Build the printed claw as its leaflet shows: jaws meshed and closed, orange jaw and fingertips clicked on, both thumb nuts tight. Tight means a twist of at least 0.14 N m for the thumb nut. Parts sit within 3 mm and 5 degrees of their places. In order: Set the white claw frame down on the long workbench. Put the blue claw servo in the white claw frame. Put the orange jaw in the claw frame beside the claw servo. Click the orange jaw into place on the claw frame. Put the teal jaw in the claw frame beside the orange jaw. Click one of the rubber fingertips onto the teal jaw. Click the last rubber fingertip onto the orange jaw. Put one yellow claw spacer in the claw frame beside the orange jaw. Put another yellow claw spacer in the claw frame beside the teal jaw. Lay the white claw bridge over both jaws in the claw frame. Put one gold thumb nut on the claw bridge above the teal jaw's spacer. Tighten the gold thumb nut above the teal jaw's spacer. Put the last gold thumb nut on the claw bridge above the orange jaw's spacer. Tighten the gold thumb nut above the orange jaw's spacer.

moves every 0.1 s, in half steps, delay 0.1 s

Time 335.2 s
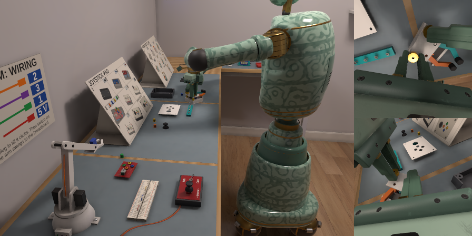C525 R514621611464536414408500538000e602588681 L523629603500600500569500572021e522562532

L500500502500602502500
L500500502500604502500
L500500502500602500500
L500500502500602500500
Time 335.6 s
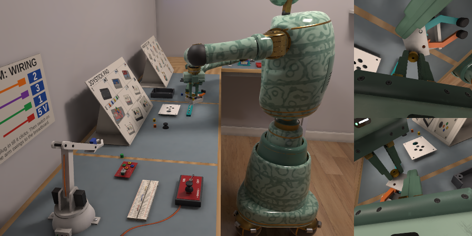C525 R514621611464536414408500538000e602588681 L522629603500600500600500502021e522557533

L500500502498602500500
L500500502498602500500
L500500502500602500500
L500500502500602500500
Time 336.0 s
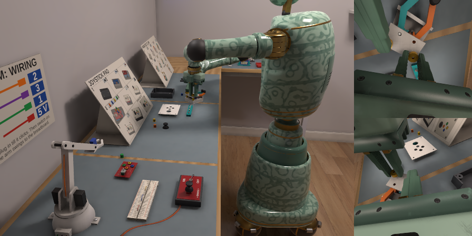C525 R514621611464536414408500538000e602588681 L522629603500600499572500431021e521553534

L500500502500602500500
L500500502500602500500
L500500500498602500500
L500500500498602500500
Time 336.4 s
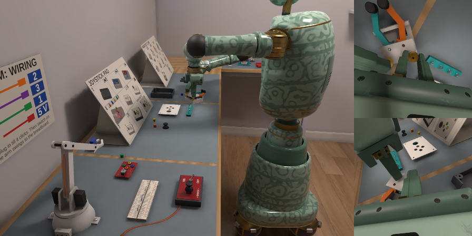C525 R514621611464536414408500538000e602588681 L522629603500600500502500400021e521549535

L500500500498602500500
L500500500498602500500
L500500500498602500500
L500500500498578500500
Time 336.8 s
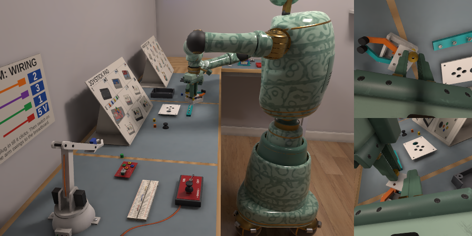C525 R514621611464536414408500538000e602588681 L522629603500600500431500428021e521545537

L500500500498536500500
hold
hold
L500500500500500502510
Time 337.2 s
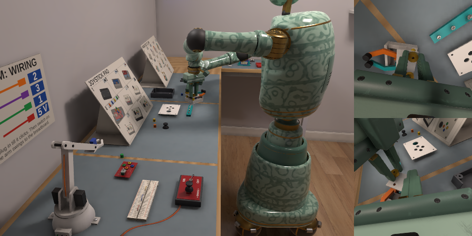C525 R514621611464536414408500538000e602588681 L523629603500600500415500448021e521543538

L500500500500492502500
L500500500500456500500
L498500500500418500500
L498500500500400500500
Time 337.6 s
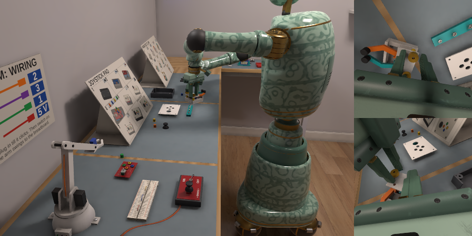C525 R514621611464536414408500538000e602588681 L523629603500600500429499430031e521544537

L500502500500398500500
L500500500502398500500
L498500500502398500500
L498500500500398500500
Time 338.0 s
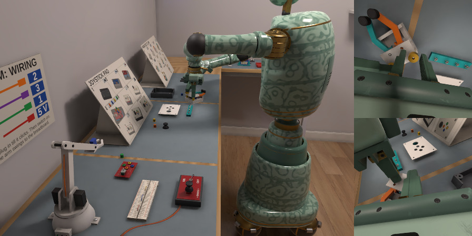C525 R514621611464536414408500538000e602588681 L523629603500600500499500400031e521547536

L500502500500396500500
L500500500502398500500
L500500500502398500500
L500500500500398500500
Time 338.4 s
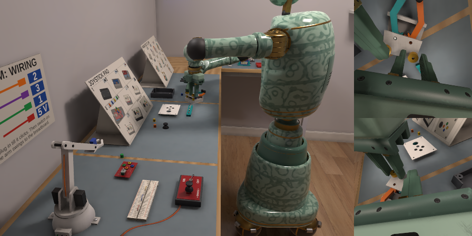C525 R514621611464536414408500538000e602588681 L523629603500600500570500429031e521552535

L498502500500400500500
L498502500502398500500e501512492
L500500500502396500500
L500500500500398500500
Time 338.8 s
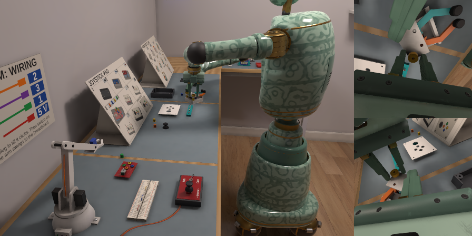C525 R514621611464536414408500538000e602588681 L522629603500600500600500499031e521555533

L500500500500398500500
L500502500500398500500
L500500500500398500500
L498500500500398500500
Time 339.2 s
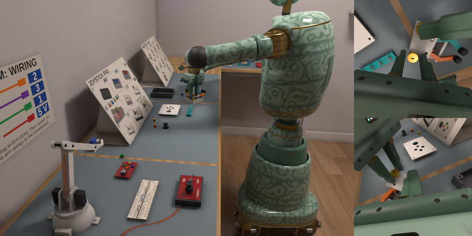C525 R514621611464536414408500538000e602588681 L523629603500600500571500570031e522560532

L498502500500398500500
L500502500500398500500
L500500500502398500500
L498500500502398500500
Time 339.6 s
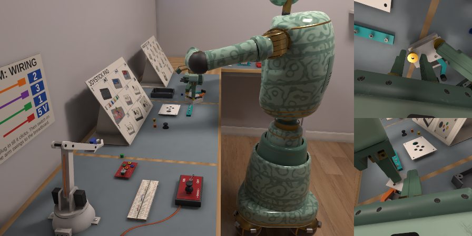C525 R514621611464536414408500538000e602588681 L523629603500600500510500599031e523565532

L498500500500398500500
L500500500500400500500
L500502500500400500500
L500502500500398500500
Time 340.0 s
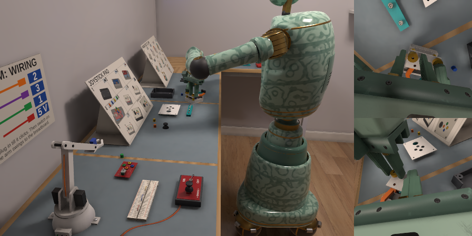C525 R514621611464536414408500538000e602588681 L523629603500600501430499571031e524570531

L500500502500406500500
L500500502500442500500
hold
L500500500500498500500
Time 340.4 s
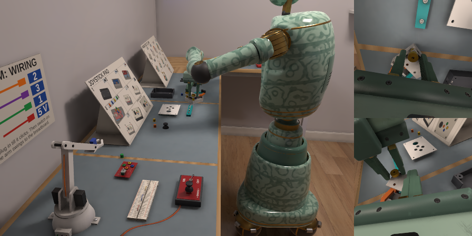C525 R514621611464536414408500538000e602588681 L523629604499600500403499523031e526575531

L500500500500500500469
hold
hold
hold
L498502500500508500500
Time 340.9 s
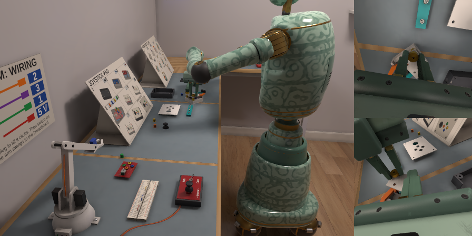C525 R514621611464536414408500538000e602588681 L523629604499600500403499523021e526575531

L498502500500542500500
L498502500498578500500
L498502500498594500500
L498502500500598500500
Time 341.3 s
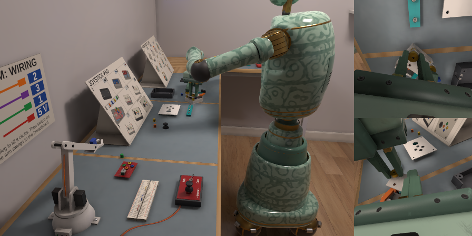C525 R514621611464536414408500538000e602588681 L523629604499600500415499552021e525572531

L498502500500598500500
L498500500500596500500
L498500500500596500500
L498500500500596502500
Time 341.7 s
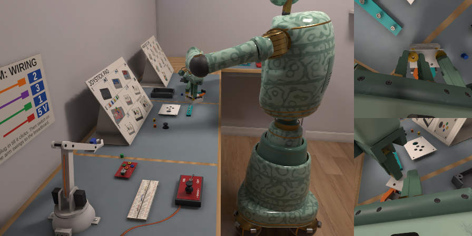C525 R514621611464536414408500538000e602588681 L523629603500600500473500596021e524567531

L498500502500598502500
L498500502498598500500
L498500502498596500500
L498500502500596500500
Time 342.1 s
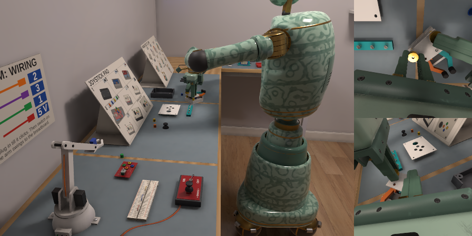C525 R514621611464536414408500538000e602588681 L523629603500600500546500589021e522562532

L498500502500598500500
L498500502500596500500
L498500502500582500500
L498500502500568500500
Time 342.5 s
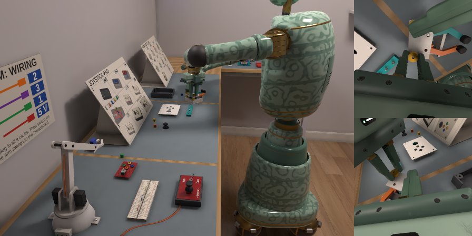C525 R514621611464536414408500538000e602588681 L523629603501600500594500535021e522558533

L500500502500562500500
L500500502500562500500
L500500502500562500500
L500500502500562500500
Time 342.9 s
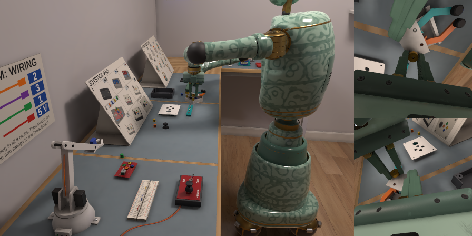C525 R514621611464536414408500538000e602588681 L523629603500600499599499485021e521555533

L500500502500562500500
L500500502500562500500
L500500502500562500500
L500500502500562500500
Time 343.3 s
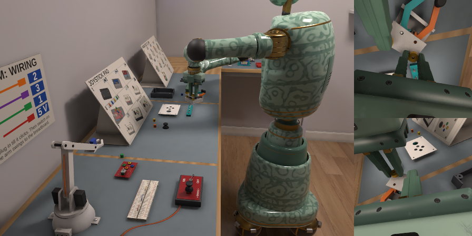C525 R514621611464536414408500538000e602588681 L522629603500600499581499441021e521552534

L500500502500562500500
L500500502500562500500
L500500502500562500500
L500500500500562500500
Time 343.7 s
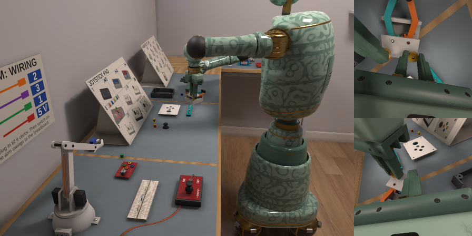C525 R514621611464536414408500538000e602588681 L523629603500600499544500410020e521550535

L498500500500562500500
L498500500500562500500
L498500500500562500500
L500500500498560500500
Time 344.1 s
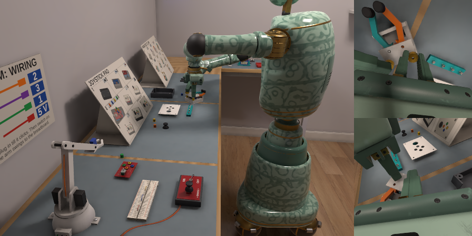C525 R514621611464536414408500538000e602588681 L523629603500600500498500400020e521547536

L500500502498546500500
L500500500500480500500
hold
hold
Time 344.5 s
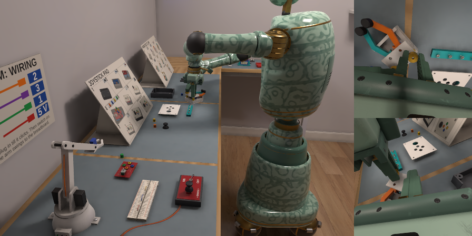C525 R514621611464536414408500538000e602588681 L523629603500600499478499402020e521546537

hold
hold
L498500500500512500500
L498500500500524500500
L498500500500520500500
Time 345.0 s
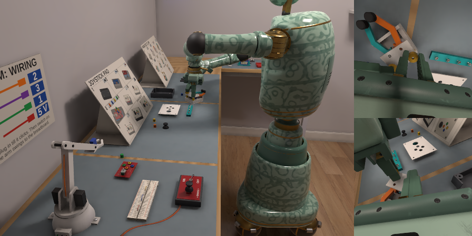C525 R514621611464536414408500538000e602588681 L523629603500600499480499402020e521546536

hold
hold
L500500500500532500500
L500500500500556500500
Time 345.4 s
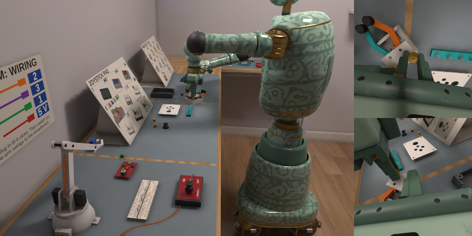C525 R514621611464536414408500538000e602588681 L522629603500600500472499404019e521546536

L500500502500542498500
hold
L502500502500504500500
hold
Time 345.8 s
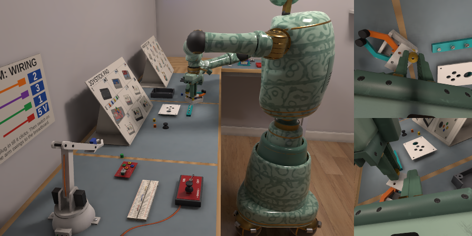C525 R514621611464536414408500538000e602588681 L522629603500600500448500415020e521545537

L500500500500500500500
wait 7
L500500500500500500511
hold
hold
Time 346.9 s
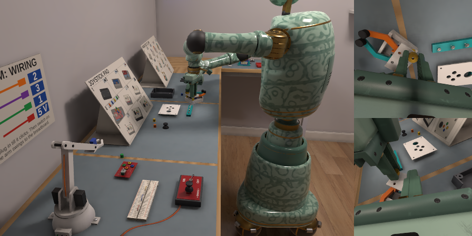C525 R514621611465536414408500538000e602588681 L522629603500600500448500415024e521545537

hold
hold
R502504502 L498494500
R502488502 L500484502500502500500
R501474504 L502476502
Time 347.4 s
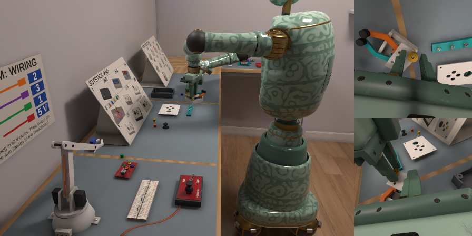C525 R514621612465537414408500538000e602588681 L522628603500600500448500415031e521545536

R504468509 L504470501
R511476520 L502476500
R517484542 L500484500
R516490537 L500490500
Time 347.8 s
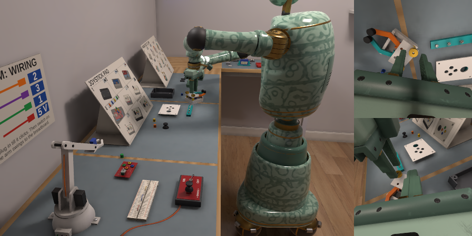C525 R516616615465538414408500538000e603585686 L522623603500600500447500415031e521541536

R509496516
R502498500
R500500498
R500500500500500500540 L500500500500500500514
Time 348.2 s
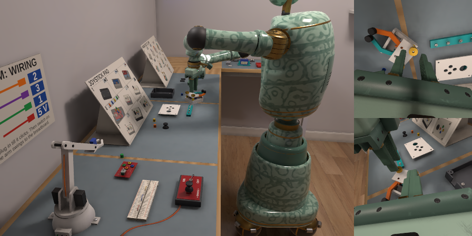C525 R517615619465538414408500538000e605584689 L522622603500600500447500415031e521541535

R509488508498500500540 L505488497
R521468520498500502530 L512470492
R534450535 L519452487
R545436545 L523438484
